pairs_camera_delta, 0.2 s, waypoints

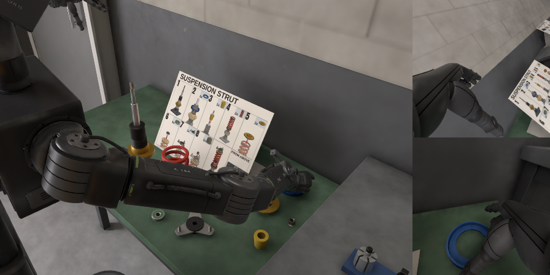R 289 144 1147, -6 32 94, 99 -6 9, 80, tips 12 -22 98, 19 104 97, 5 37 62, -9 33 56, -18 32 53. L -378 -395 1160, 58 70 42, -81 54 24, 81, tips 13 10 103, 18 -89 104, 3 -90 105, -11 -90 102, -24 -88 86. Base. Camera 835, 0 -80 -59

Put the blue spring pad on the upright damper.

R: position x=+0 y=+14 z=+15 rotation rx=+0.0 ry=+0.2 rz=-0.1 grip=-1 thumb thumb_x=+0 thumb_y=+0 thumb_z=+0 index index_x=+0 index_y=+1 index_z=+0 middle middle_x=+0 middle_y=+0 middle_z=+0 ring ring_x=+1 ring_y=+0 ring_z=+1 little little_x=+0 little_y=+0 little_z=+0 | L: position x=+0 y=+0 z=+0 | base forward=+0 left=+0 turn_left=+0.0
